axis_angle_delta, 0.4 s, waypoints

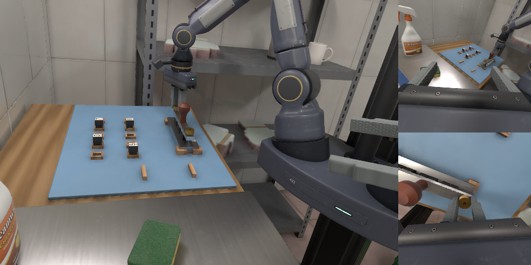R 249 -496 78, 0 0 -100, 3 -100 0, 24. L 419 97 262, 22 -96 -18, -96 -25 15, 110. Base. Camera 813 219 416, -62 -66 -42, -76 64 12

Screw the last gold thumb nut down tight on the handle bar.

right position: 0.0 0.0 0.0; rotation: 0.01 0.01 -1.00 5.8; gripper: 3.4
left position: 0.0 0.0 0.0
base: 0.0 0.0 0.0
